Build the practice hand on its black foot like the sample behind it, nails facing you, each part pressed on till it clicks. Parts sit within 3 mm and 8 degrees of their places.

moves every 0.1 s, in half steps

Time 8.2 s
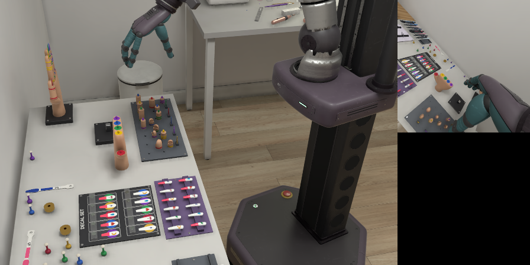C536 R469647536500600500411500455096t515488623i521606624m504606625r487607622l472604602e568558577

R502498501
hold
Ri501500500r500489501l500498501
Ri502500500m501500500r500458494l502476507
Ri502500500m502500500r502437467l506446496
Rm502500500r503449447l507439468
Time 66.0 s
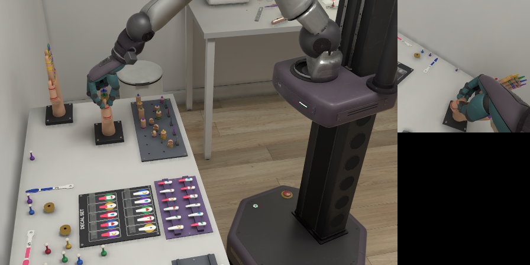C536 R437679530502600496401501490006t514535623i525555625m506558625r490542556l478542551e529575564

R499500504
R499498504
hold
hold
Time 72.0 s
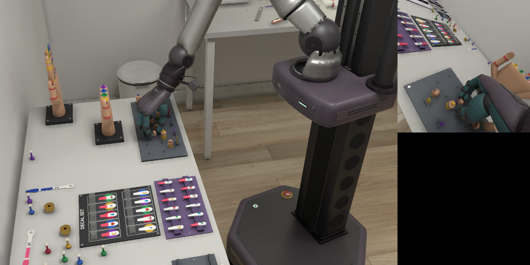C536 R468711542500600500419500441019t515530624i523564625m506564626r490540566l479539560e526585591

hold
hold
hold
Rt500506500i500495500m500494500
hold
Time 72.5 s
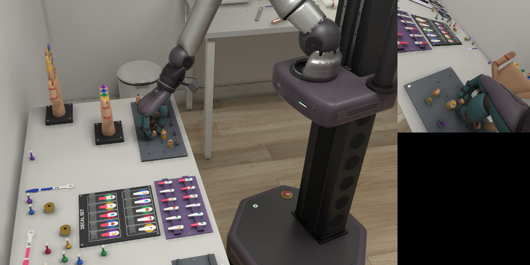C536 R468712542500600500419500441014t515532624i523561626m506561626r490540566l479539560e526586591

Ri500494500m500494500
Rt500505500i500494500m500494500
Rt501500500i500494500m500499499
Ri500493500
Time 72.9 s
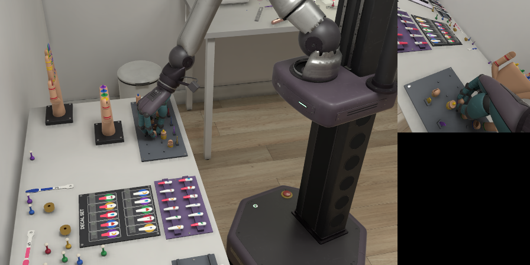C536 R468712542500600500419500441008t515533625i524556626m507558626r490540566l479539560e526586590

Rt500505498i500498499m500496498
Rt500510497i499498498m500494498r500500498l500500498
Rt501508498m500495499r500500497
Rt501508498l501500497
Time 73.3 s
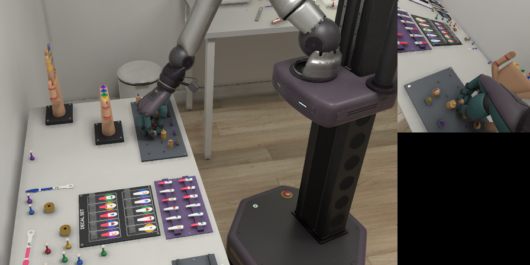C536 R468712542500600500419500441007t515534625i524555625m507557626r490540564l479539558e526586591

Rr500500497
Rl501501498
Rr500501498l500501498
Rt500508498i500497499m499495498r500501498
Rl500501498
R502498501r500501498
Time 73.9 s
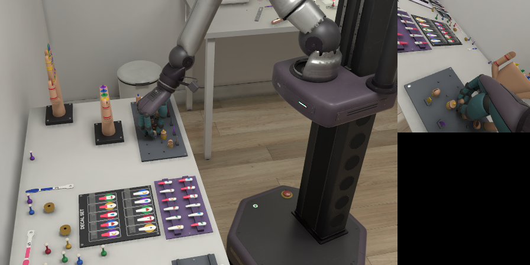C536 R468712542500600500419500441007t515535625i524555625m506557626r490541560l479540554e526586590

R502492501
R502486501
R501480498t500509498
R502472501m500494498
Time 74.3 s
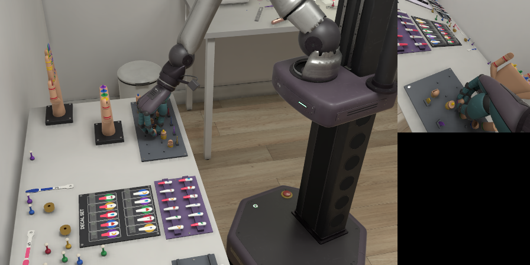C536 R468710542500600500419500441006t515535625i524555625m506557626r490542559l479541553e527585591

R502462501500502500500
R503454510500510500500
R503452520500526500500m500494497r500501499l500500499
R505462534500544500500
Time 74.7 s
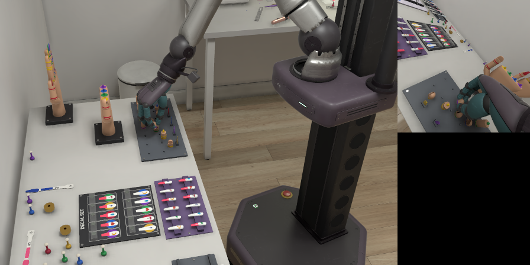C536 R468703544500600500416500446006t515535625i524555625m507557626r490542559l479541553e532579590

R506476546500560500500
R504488555500572500500t500509497i499497499
R503494560500576500500
R504496562502578501500
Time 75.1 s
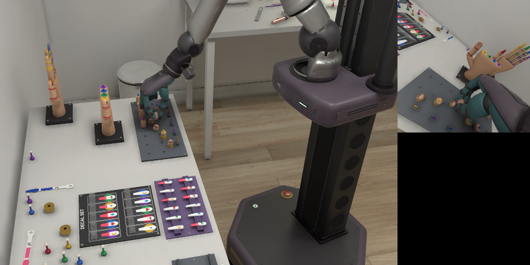C536 R469701552501600499402501482006t515535625i524555625m507557626r490542558l478541553e535571569

R504498562502578501500
R504498562502578501500
R504500562502578501500
R507500562503578500500
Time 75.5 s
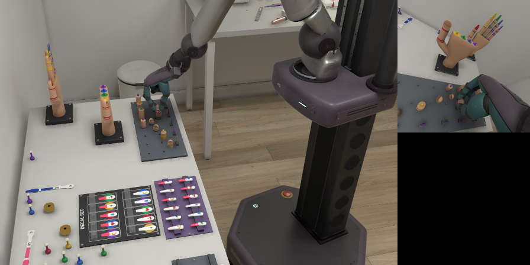C536 R470701563500600499404501528006t515535625i524555625m507557626r490542558l478541553e536571547

R505500561503578500500
R505500561503578500500
R503500560503578500500
R502500561502578501500e491610357
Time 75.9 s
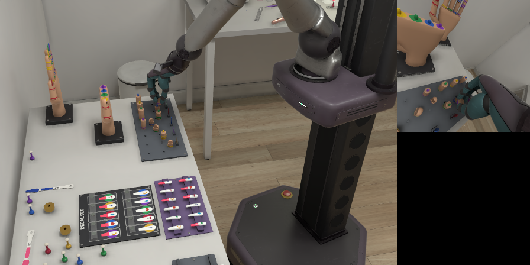C536 R471701574501600499427501569006t515535625i524555625m507557626r490542558l478541553e535581521

R502498558502578501500e486618381
R503500560503576500500m499493496r499500499
R503500560503574500500
R504502555501568498500
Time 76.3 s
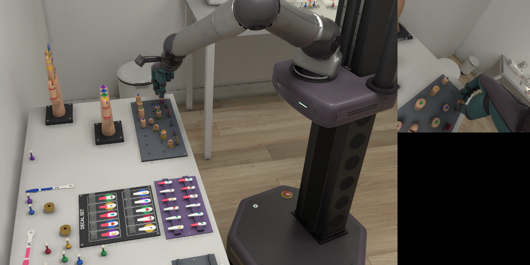C536 R471701584500600500466500594006t515535625i524555625m506556625r490542558l478541553e532601504

R504506548500560500500
R503510537500546500500
R503514527500532500500
R504514515501518498500
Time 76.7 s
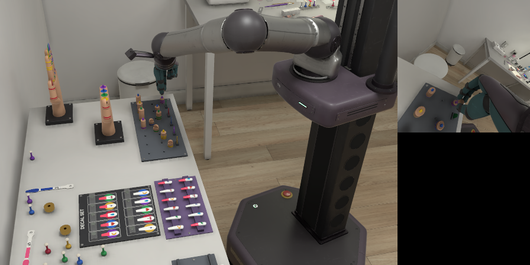C536 R471702590500600500495500600006t515535625i524555625m506556625r490542557l478541552e527612502

hold
R502504504
hold
hold
hold
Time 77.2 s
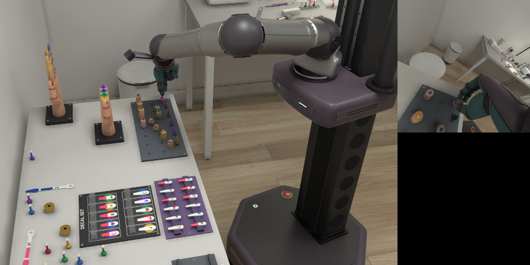C536 R471704591501600500499500600006t515535625i524555625m506556625r490542557l478541552e526615502

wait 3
R500500500499500502500
R497502500
R497506500
R497508500
R500510500
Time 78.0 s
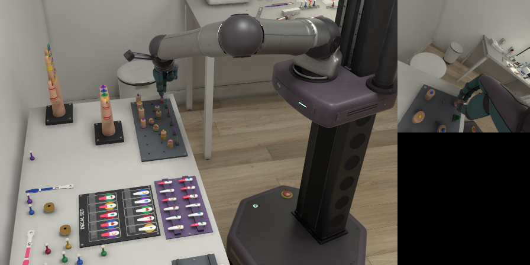C536 R471705591500600500499500600006t515535625i524555625m506556625r490542557l478541552e525615502

R503510500
R503508500
Rm500494498
hold
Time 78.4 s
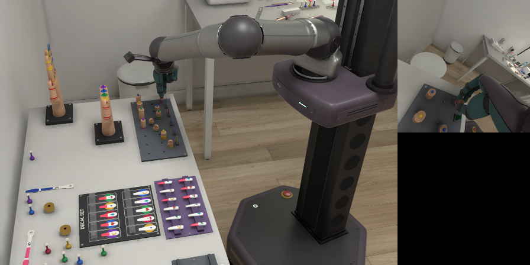C536 R471706591500600500499500600006t515534625i524555625m506556625r490542557l478541552e525616502

hold
R502504501501500498500t500514496i499496499m499492497
Rt500519493i498493498m499490495
R502506501t501520493m499489495l500501499
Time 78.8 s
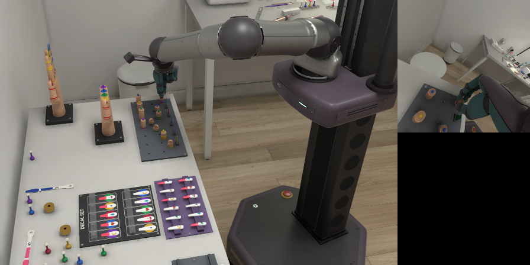C536 R471706591500600500499500600005t515535625i524555626m506556625r490542557l478541552e525616502

R503510502r500501499
R502512501t500519493
R503514500
R503514500
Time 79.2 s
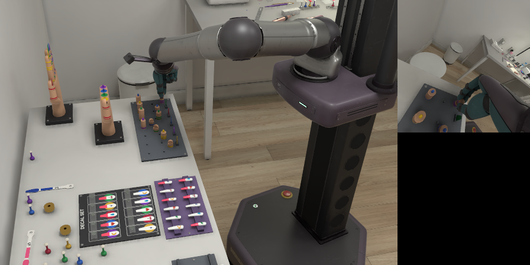C536 R471706591500600501499499600005t515535625i523555626m507556625r490543557l478542552e525617502

hold
hold
R502508501
R502504501
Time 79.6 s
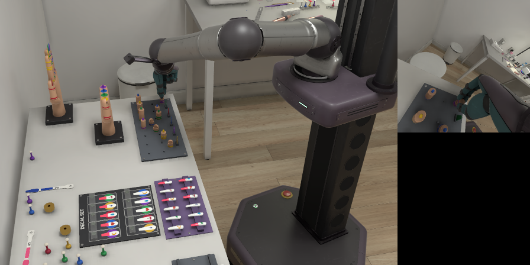C536 R471706591500600501499499600005t515535624i523555626m507556625r490543557l478542552e525617502

R503502502
R503500502
hold
hold
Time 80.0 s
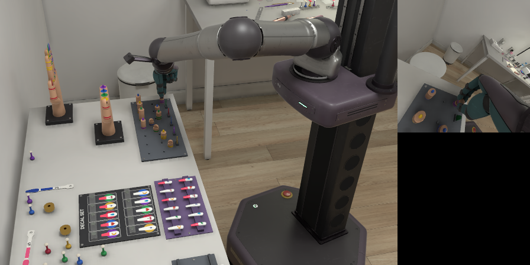C536 R471706591500600501499499600005t515536624i523555626m507557626r490543557l478542552e525616502

hold
Rt500509497i499497499m499494497
Rt500499500i500499500m500499500
Rt500498500i500502500m500502500
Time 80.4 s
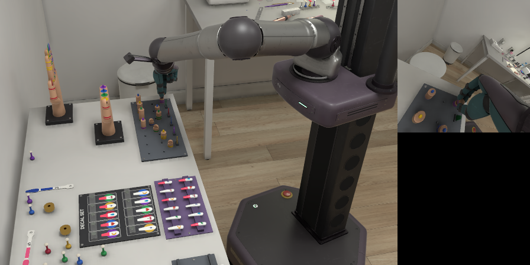C536 R471706591500600501499499600007t515534625i523555626m506557626r490543557l478542552e525616502

Rt500496500i500504500m500504500
Rt500494500i500510500m500508500r500499502l500499501
Ri500510499m500508499l501497503
Rt500498500i500506500m500504500r500497504l500499503
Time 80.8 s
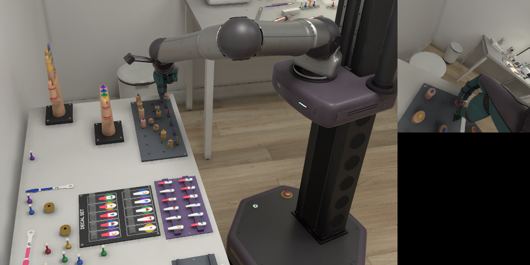C536 R471706591501600501499499600020t515528625i523563625m506564626r490542558l478541553e525616502

Rt500501500i500501500r501497504l501498504
Rm500499500r501497504l501499505
Rr500499503
hold
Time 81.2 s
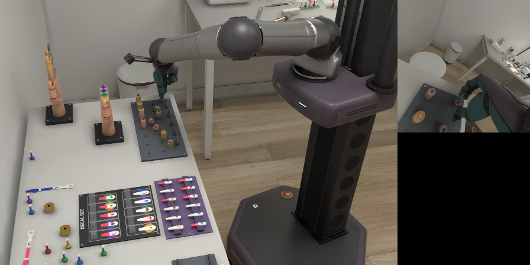C536 R471706591501600501499499600020t515529625i523564625m506565625r491539563l479539558e525616502

Rr500500502
Rr500501502l500500501
hold
hold
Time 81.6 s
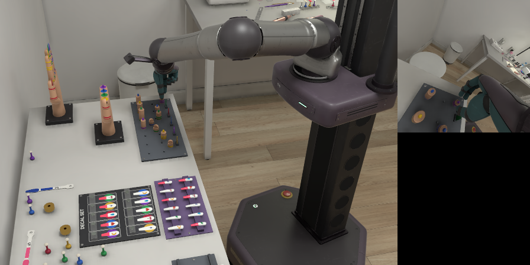C536 R471706591501600501499499600020t515529625i523564625m506565625r490540565l479539559e525616502

Rr500501501
hold
hold
hold
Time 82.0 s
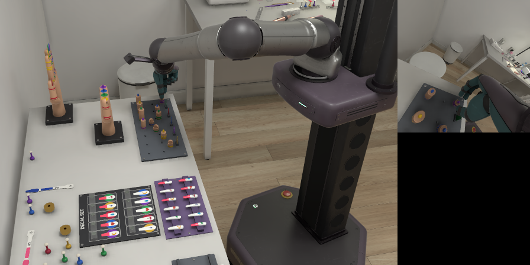C536 R471706591501600501499499600020t515529625i523564625m506565625r490540566l479539560e525616502

hold
hold
hold
hold
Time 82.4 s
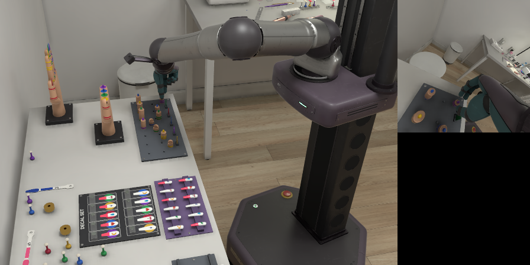C536 R471706591501600501499499600020t515529625i523564625m506565625r490540566l479539560e525616502

R500496500
R500490500
R502480501
R500476503
